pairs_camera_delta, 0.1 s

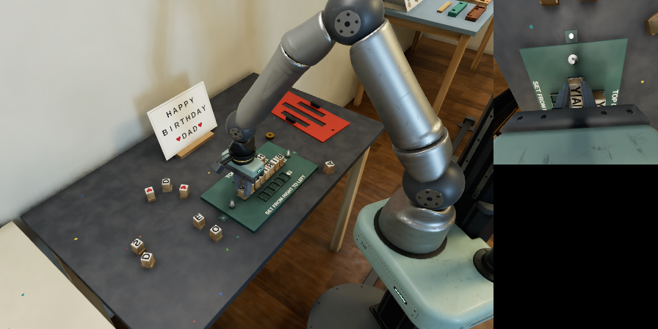R -10 70 1039, 1 74 68, -77 -42 47, 21. Base. Camera 786, 0 -74 -68

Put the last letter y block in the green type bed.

grip=+13 | base forward=+0 left=+0 turn_left=+0.0
